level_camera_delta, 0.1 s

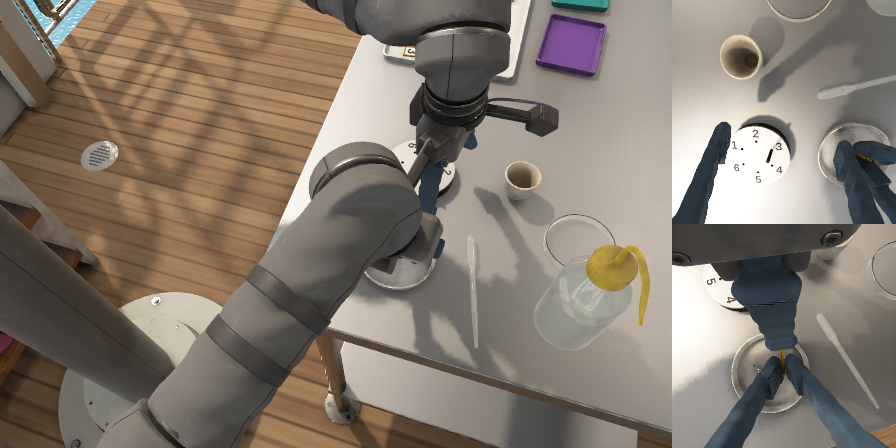R 59 597 317, 23 92 31, 89 -7 -46, 3. L 108 579 406, 6 100 7, -47 9 -88, 124. Camera 640, -5 86 51, 100 6 0

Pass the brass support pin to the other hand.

R499472499526485501497 L497466499471490502460
